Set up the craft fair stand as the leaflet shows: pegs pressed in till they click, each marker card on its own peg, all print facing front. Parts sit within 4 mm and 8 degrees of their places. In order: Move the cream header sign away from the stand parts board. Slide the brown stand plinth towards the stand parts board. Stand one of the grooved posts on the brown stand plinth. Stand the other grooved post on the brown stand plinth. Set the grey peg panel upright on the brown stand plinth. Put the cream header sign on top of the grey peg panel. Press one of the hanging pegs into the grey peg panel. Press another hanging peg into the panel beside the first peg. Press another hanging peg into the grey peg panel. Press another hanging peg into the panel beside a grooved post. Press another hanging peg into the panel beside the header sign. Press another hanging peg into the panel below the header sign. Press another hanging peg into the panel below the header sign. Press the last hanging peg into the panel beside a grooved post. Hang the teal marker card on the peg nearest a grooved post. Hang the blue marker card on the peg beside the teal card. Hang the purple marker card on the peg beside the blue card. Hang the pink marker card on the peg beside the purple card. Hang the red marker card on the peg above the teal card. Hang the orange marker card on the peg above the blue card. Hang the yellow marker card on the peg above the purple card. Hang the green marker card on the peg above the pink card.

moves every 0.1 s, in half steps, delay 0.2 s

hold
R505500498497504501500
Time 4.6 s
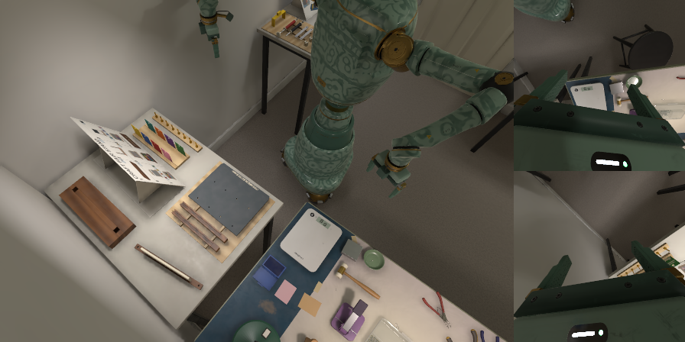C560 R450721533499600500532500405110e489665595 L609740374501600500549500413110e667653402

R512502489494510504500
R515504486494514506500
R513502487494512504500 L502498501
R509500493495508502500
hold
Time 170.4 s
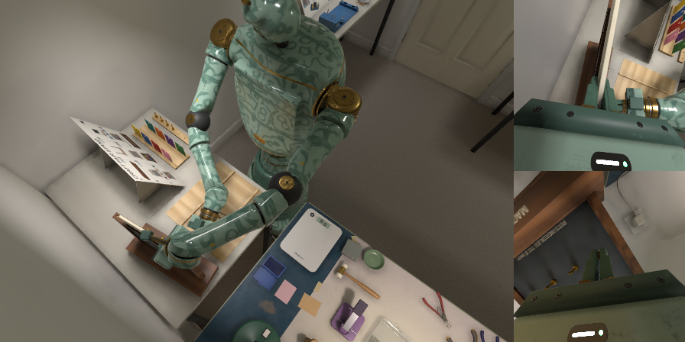C560 R444759313465530411581462455005e444718427 L428725313449581528549501587008e516678337

R495502491
R496502494
R496500494
R493500491
R492498488
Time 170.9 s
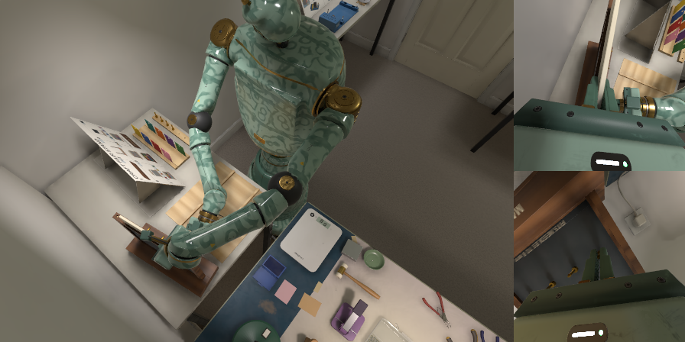C560 R444759311465531411581462455005e445717426 L428725313449581528549501587008e516678337

R491498485
R489498485
R489498485
R490498487
R491498485
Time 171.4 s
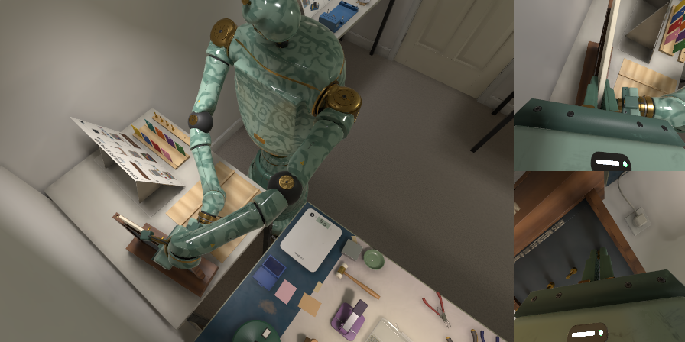C560 R443759310465531412581462455005e447716425 L428725313449581527549501587008e516678337

hold
hold
R494498493
R497498501
R500498504
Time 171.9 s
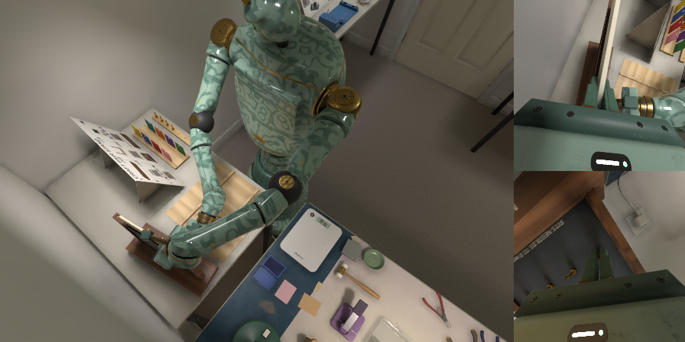C560 R443759310465531412581462455005e447716425 L428725313449581527549502587008e516678337

R502500505
R503500503
hold
hold
R503500503498500499517
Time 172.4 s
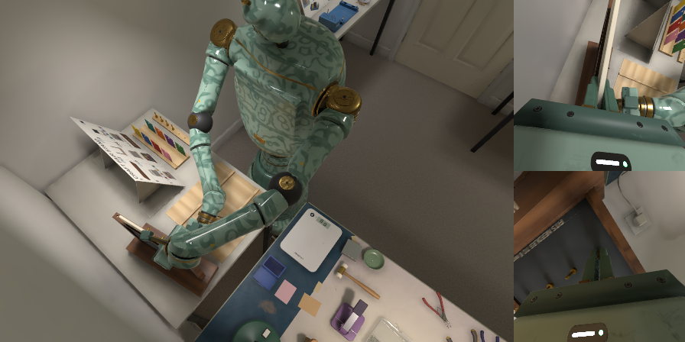C560 R443759310465531412581462455005e446717425 L428725313449581528549501587008e516678337

hold
hold
hold
hold
hold
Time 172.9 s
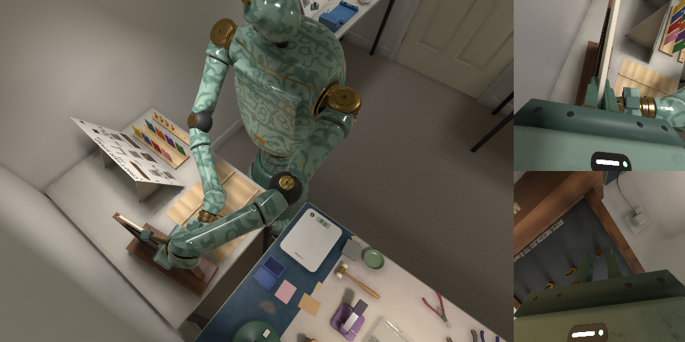C560 R443759311465530411581461455022e446718426 L428725313449581528549501587008e516678337

R501502503
R514504523e479510520
R525504549503500499500
R521506571508500497500
R509506584512498496500
R490508595520496493500e430510573
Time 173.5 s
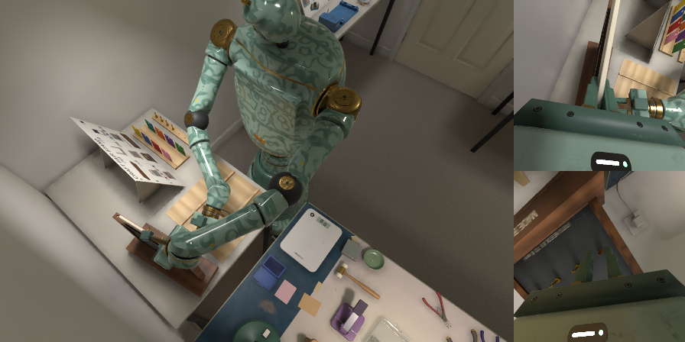C560 R447759323466534412580462454022e439722434 L428725313449581528549501587008e516678337

R470510600525496491500e421494574
R461510603528496490500e422484574
R462510603530496489500e429478575
R462508603530496489500e434472573
R461508603530496489500e441466571
